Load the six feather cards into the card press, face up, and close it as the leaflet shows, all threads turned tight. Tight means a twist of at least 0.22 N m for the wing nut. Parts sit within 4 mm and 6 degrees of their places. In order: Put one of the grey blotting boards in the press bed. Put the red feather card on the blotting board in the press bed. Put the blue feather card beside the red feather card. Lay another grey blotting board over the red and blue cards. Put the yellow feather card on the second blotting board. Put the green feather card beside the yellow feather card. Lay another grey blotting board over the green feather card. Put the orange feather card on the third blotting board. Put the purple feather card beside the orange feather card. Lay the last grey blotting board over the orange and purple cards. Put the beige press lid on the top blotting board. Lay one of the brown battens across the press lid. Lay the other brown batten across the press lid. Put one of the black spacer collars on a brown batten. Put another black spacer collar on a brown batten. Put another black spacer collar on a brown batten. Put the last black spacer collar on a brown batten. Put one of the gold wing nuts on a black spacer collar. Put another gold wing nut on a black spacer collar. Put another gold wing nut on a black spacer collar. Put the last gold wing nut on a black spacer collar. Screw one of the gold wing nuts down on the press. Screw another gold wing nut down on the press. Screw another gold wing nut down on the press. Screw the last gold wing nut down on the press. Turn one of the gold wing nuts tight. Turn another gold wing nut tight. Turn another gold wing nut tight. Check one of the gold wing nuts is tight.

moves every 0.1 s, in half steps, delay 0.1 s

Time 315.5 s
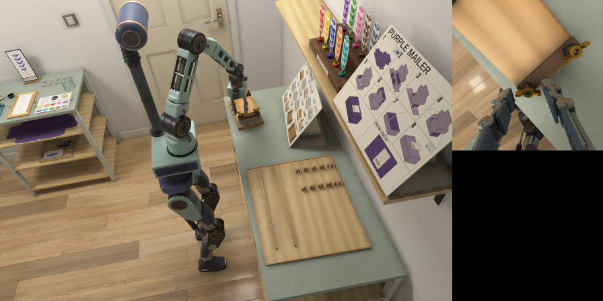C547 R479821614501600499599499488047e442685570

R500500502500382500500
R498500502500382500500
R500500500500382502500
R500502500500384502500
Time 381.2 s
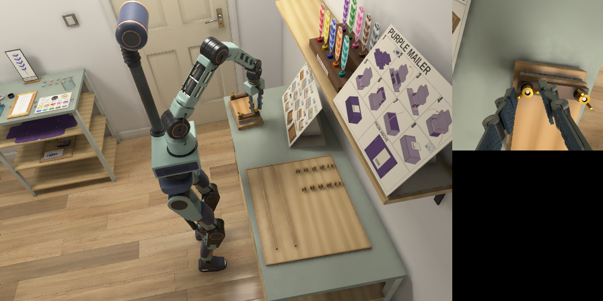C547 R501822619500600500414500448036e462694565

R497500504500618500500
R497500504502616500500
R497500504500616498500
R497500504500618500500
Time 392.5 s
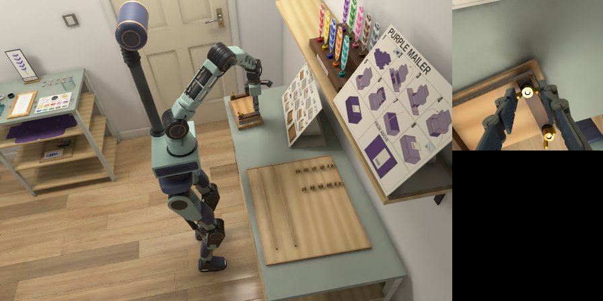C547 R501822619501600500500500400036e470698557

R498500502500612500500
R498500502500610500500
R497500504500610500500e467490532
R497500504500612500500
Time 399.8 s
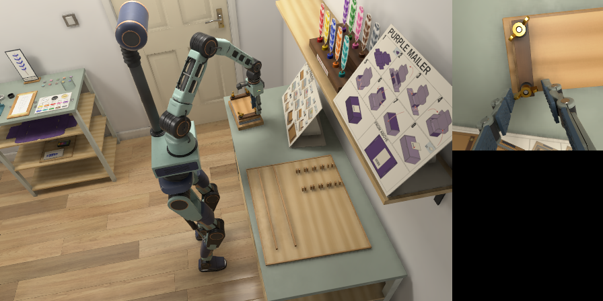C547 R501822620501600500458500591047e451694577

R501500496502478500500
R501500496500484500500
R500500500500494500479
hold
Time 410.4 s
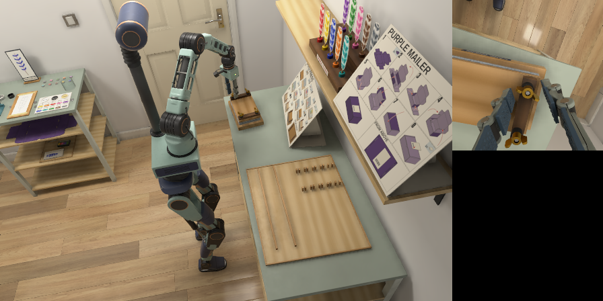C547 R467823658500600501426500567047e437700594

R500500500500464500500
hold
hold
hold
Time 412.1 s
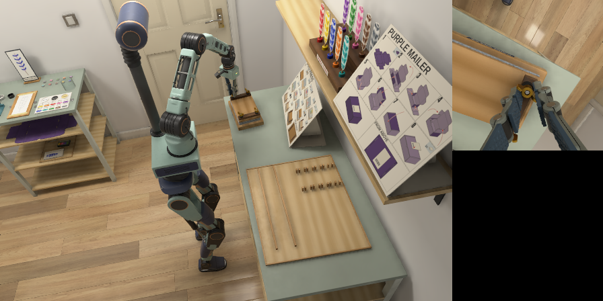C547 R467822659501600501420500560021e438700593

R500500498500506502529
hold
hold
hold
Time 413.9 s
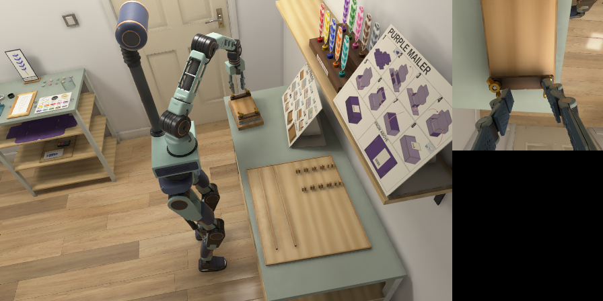C547 R476816661500600501417500445050e451702588

R529500508500400498500
R527500506500402500500
R529500506500400500500
R527502506502402500500
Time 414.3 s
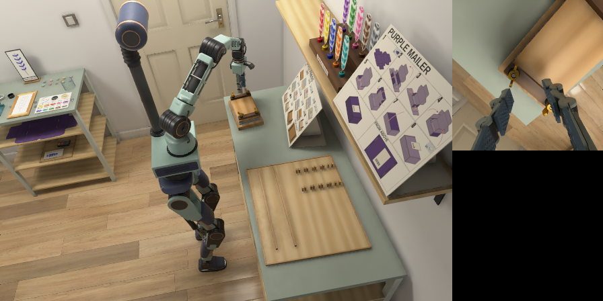C547 R483816662500600500478500402050e459707586

R525506506502400500500
R523512505500404500500
R516524504500430498500
R508532503500458498500
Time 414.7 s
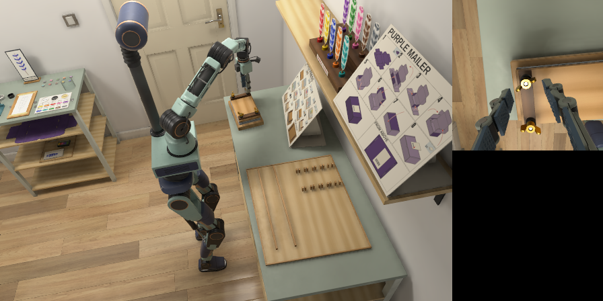C547 R488818663500600500549500413050e466713585

R502520500500482500500
R502506500
hold
hold
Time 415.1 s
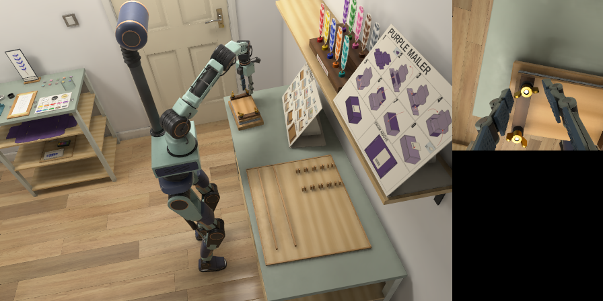C547 R489822663500600500565500424050e469716586

R500502502
R499504504502500498500
hold
R500500500500500500476
hold
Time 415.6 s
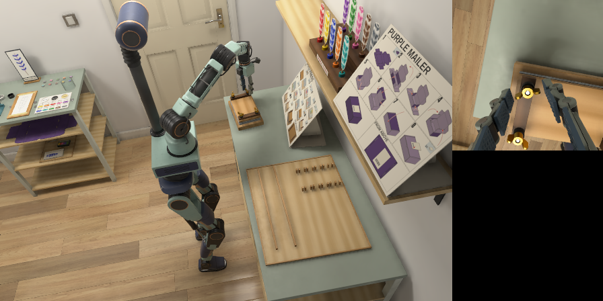C547 R489823664501600501565500424050e468716586

hold
hold
hold
hold
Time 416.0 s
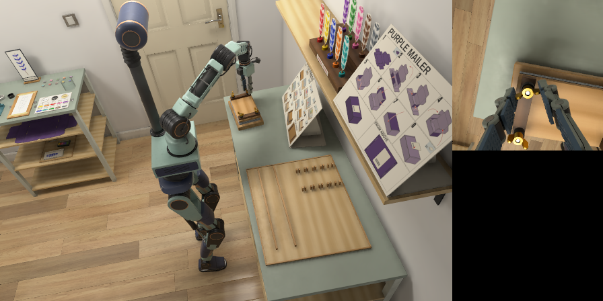C547 R489822664501600501565500424036e468716586

R500500500500506500500
R498500500500542500500
R498500500500580500500
R498500500500596500500
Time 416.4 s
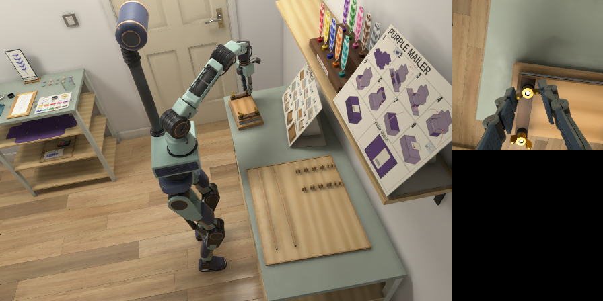C547 R489822664501600501554501416036e468716586

R498500500500600500500
R498500500500598500500
R498500500500598500500
R498500502500600502500
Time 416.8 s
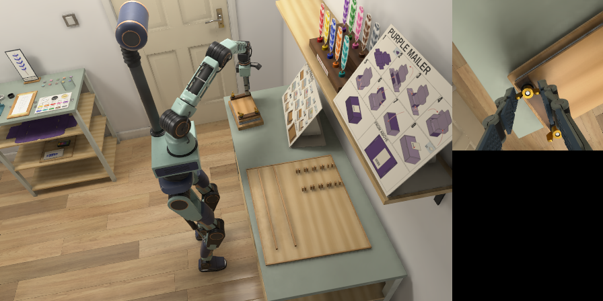C547 R489822664501600501484501401036e463713589

R496500501502594500500
R498500502500556500500
R498500502500520500500
hold
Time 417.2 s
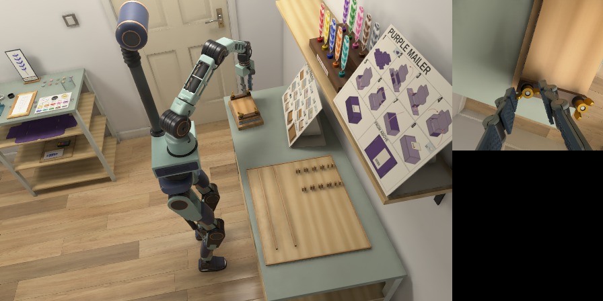C547 R489822664501600501429501429036e459712591

hold
R498500502500548500500e482496512
R497502504500590500500
R497502504500568500500
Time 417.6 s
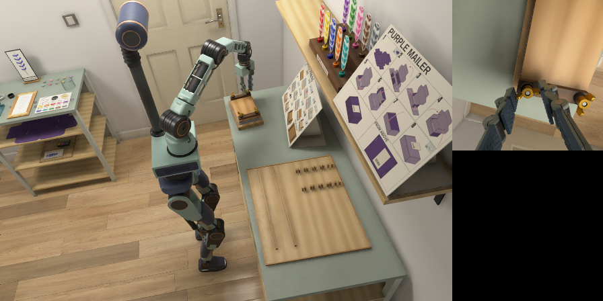C547 R489822664501600501419501441036e457712592

hold
hold
hold
R497502504502548500500
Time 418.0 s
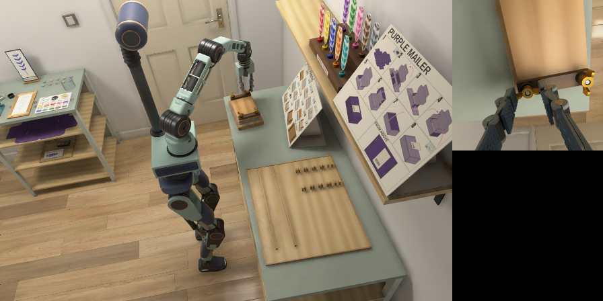C547 R489823664501600500405501468036e455711594

R497502504502590500500
R497502504500566500500
R497502504500524500500
hold
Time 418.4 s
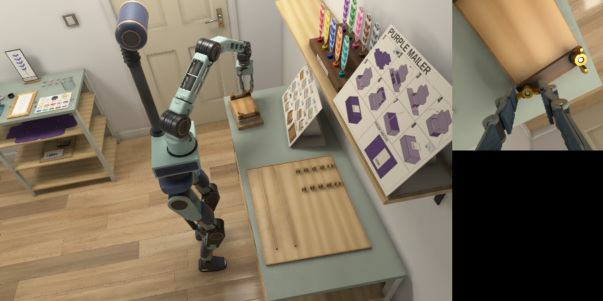C547 R489823664501600500401501510036e452711595

hold
R497502504502546500500
R497502504502588500500
R499500504502564500500
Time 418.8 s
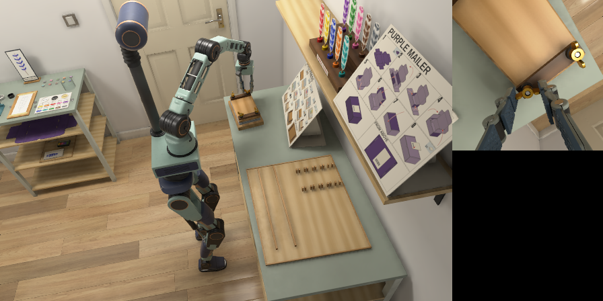C547 R489823664501600501404501527036e451711596

R499500504502522500500
hold
hold
R499500504500548502500
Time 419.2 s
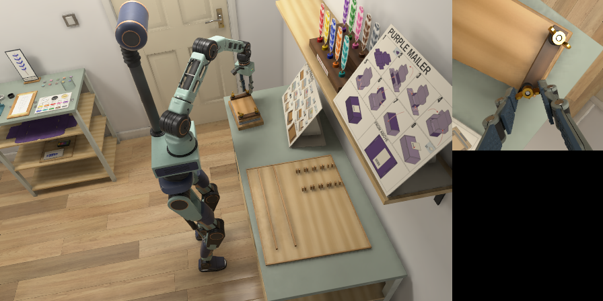C547 R489823664501600501416501554036e449710597

R499500504500590502500
R499500504502564500500
hold
R498500502500504500500
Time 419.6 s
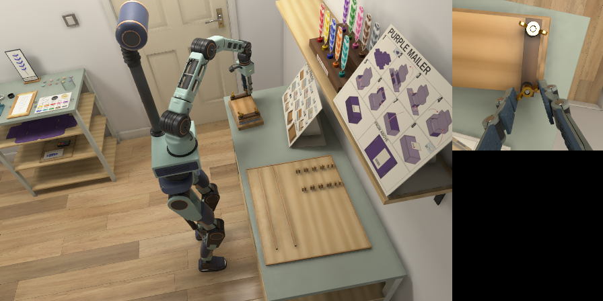C547 R489823664501600501445500584036e446711599

hold
hold
R498500502500498500511
hold
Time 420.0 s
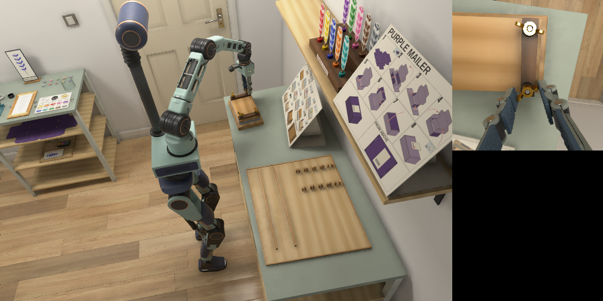C547 R489823664501600501447500585035e446711599

hold
hold
R500500500500494500500
R500500500500458500500
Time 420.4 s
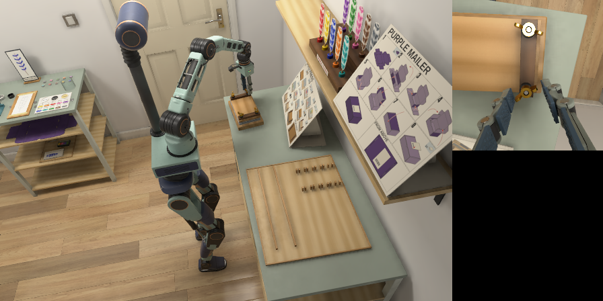C547 R489823664501600501446500584047e446711599

R500500500500420500500
R500500498500406500500
R498500498500404500500
R498500500500402498500
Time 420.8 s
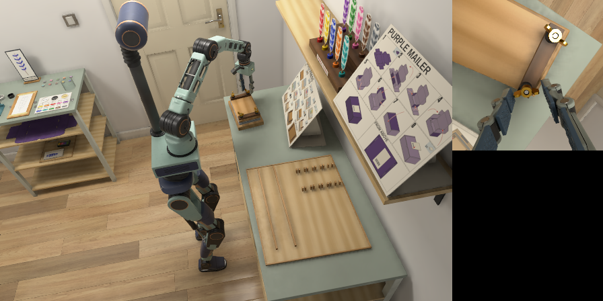C547 R489823664501600501413500549047e450711597

R500500500500400498500
R500500500498400500500
R500500498498408500470
R500500500500446500500
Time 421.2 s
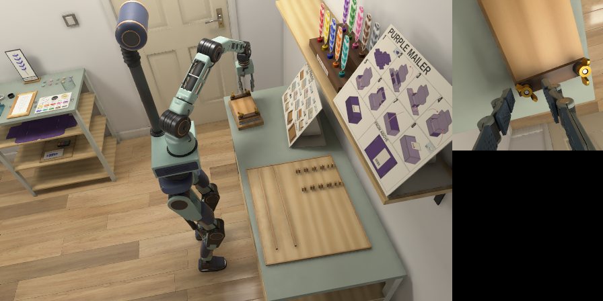C547 R489822664501600501403501475047e455711593

R500500500500480500500
R500500500500498500500
hold
hold
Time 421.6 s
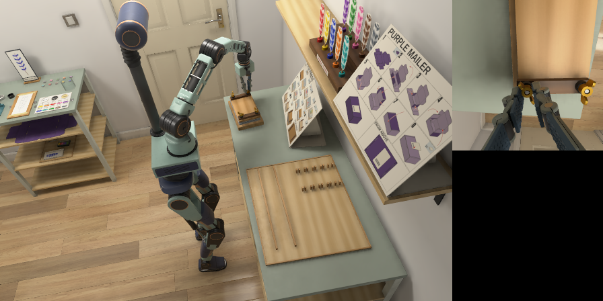C547 R489823664501600501412501452017e457711592

hold
hold
R500500500500528500500
R500500500500550500500e482498512
R500500500500536500500
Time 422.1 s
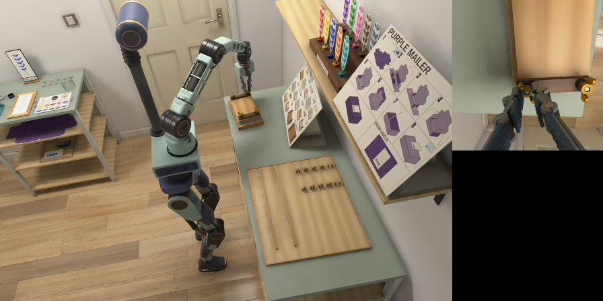C547 R489823664501600501408502460017e456711593

R500500500500514500500
hold
hold
R500500500500504500500
R500500500500508500500
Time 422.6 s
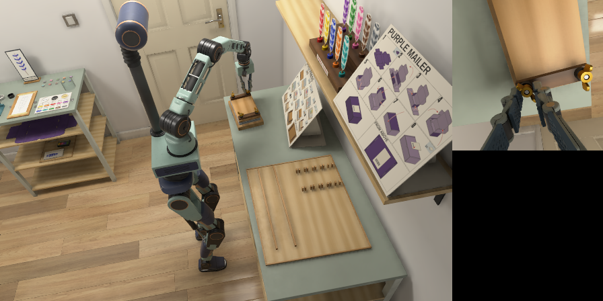C547 R489823664501600501403502475020e454711594

hold
hold
R500500500500504500529
hold
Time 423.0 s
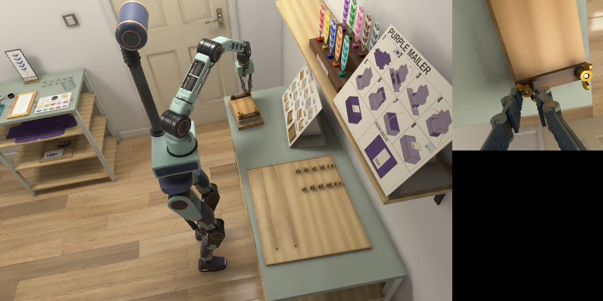C547 R489822664501600501403502477020e454711594

hold
hold
hold
hold
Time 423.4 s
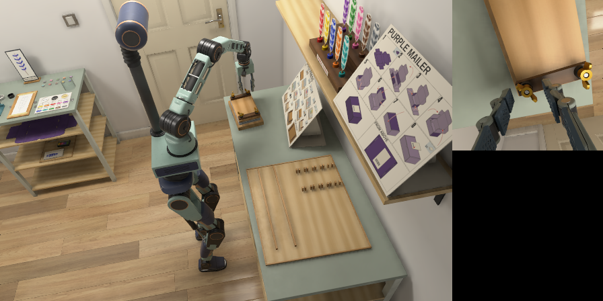C547 R489823664501600501402502478050e454711594

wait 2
R498478486500478500500
R494458469500452500500
R490464444500424500500
R484488427498406502500
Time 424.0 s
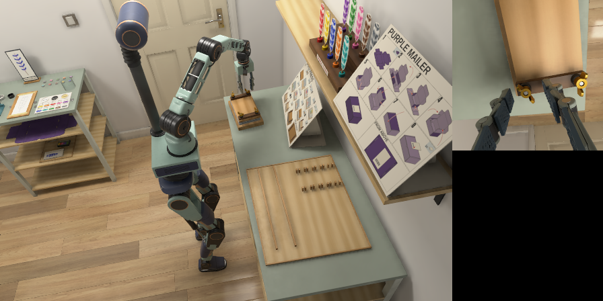C547 R488818661502600501408502462050e454707590

R483500419498398500500
R483500419500396500503
R483500419500396502500
R486502417498394502500
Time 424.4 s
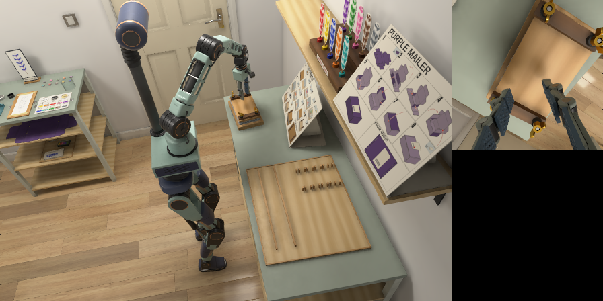C547 R485816644501600502458502409050e457697576

R485500419498396500500
R485500421498396500500
R485502421498396500500
R485506423498400500500
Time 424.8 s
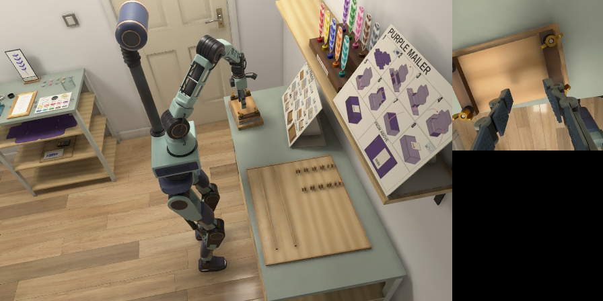C547 R482817626501600501536501407053e460690561

R488520446498424500500e509496467
R494536471498452502500e517510494
R499528490498480502500
R500510498
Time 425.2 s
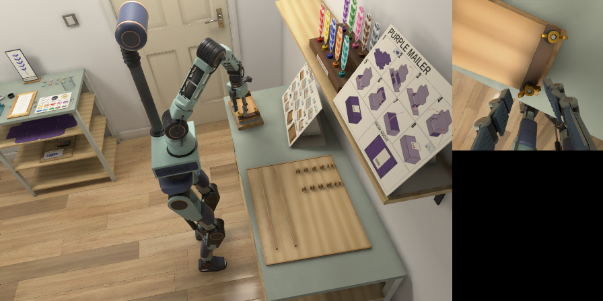C547 R479821614501600501581500442053e462689553

R498500500500500500500
hold
R500500500500500500474
hold
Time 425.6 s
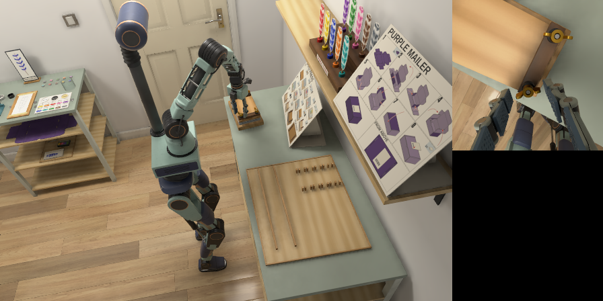C547 R479822614501600501582500443053e463690554

hold
hold
hold
hold
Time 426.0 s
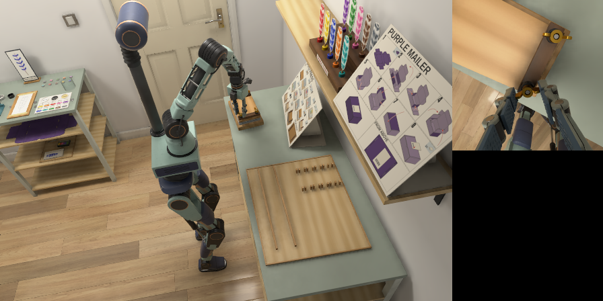C547 R479822614501600501582500443036e463690554

R500500502500506500500
R502500502500542500500
R502500500500580500500
R502500500500596500500
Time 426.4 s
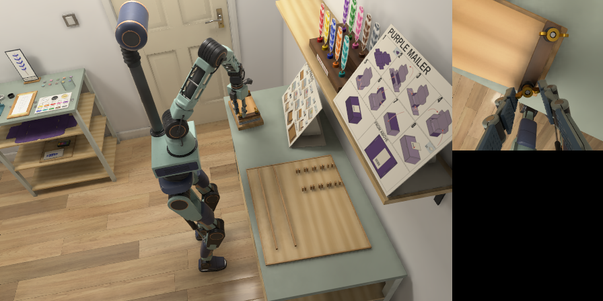C547 R479822614501600500574500433036e462689555

R500502500500600500500
R500502500500598500500
R500502500500598500500
R500502500500600500500
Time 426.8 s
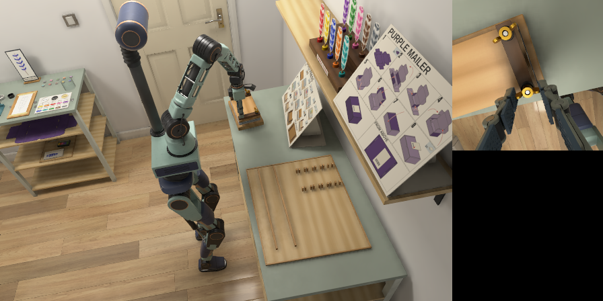C547 R479822614501600500510500400036e457687559

R500502502500594500500
R500502502500558500500
hold
R500500500500502500500
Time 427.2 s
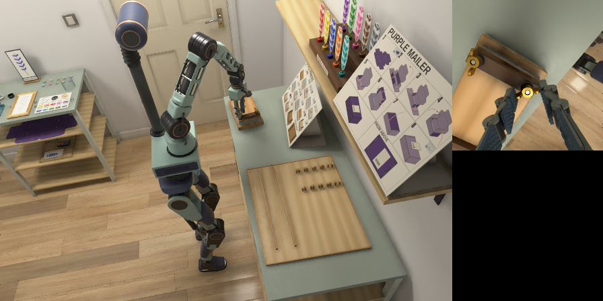C547 R479822614500600500449500414036e452686562

hold
R500500500500508500500
R500500500500548500500
R500500502500584500500
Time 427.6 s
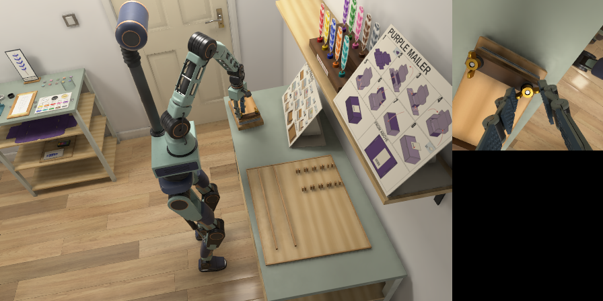C547 R479822614500600500446500416036e452686563

R500500502500564500500
R500500500500524500500
hold
hold
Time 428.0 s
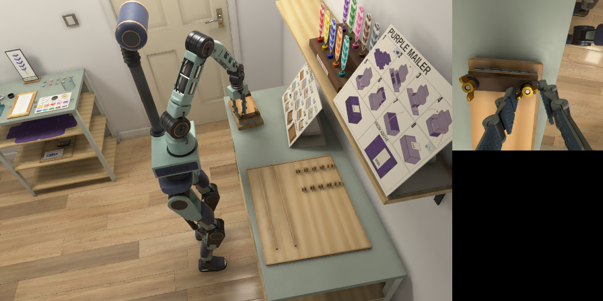C547 R479822614500600500417500444036e449686565

hold
hold
R500500498
hold
hold
R500500498500500500511
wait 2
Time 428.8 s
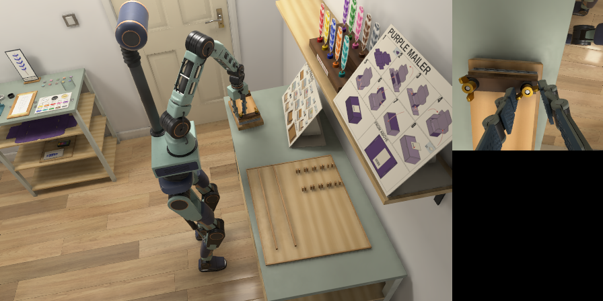C547 R479822614500600500417500444039e450686565

hold
R500500500500480500500
R500500500500442500500
R502500500500418500500
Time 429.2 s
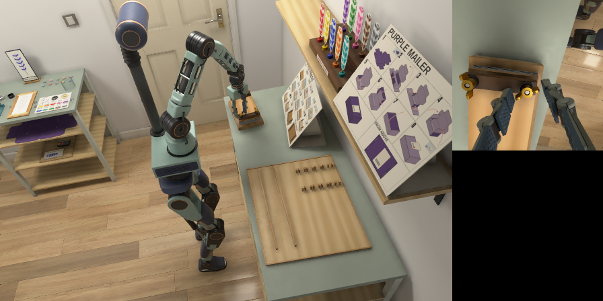C547 R479822614500600500424500435047e450686564

R502500500500410500500e516504486
R500500498500408500500
R498500498500408500500
R500500500500408500500
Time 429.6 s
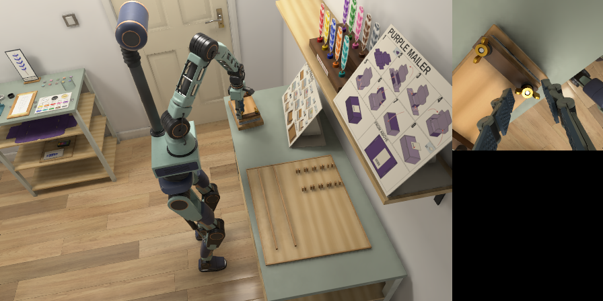C547 R479822614500600500483500401047e454687561

R502500500500408500500
R502500500500428500470
R500500500500466500500
hold
